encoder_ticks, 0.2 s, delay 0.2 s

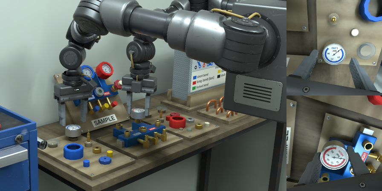R joints 96 1 -111 83 -70 9 63, 530 -32 71, 0 0 -100, -94 -34 0, 49. L joints 99 9 -128 64 -60 23 130, 640 173 69, 0 0 -100, 32 95 0, 63. Torso joints 679. Base. Camera -340 1237 595, 53 -79 -29, -82 -57 4
3141,2065,782,2998,1257,2145,2761,49,3175,2145,594,2779,1370,2313,3530,63,679,0,0,2048

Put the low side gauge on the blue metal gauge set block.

3141,2062,788,2995,1246,2143,3340,42,3179,2146,595,2781,1368,2315,3530,63,676,0,0,2048
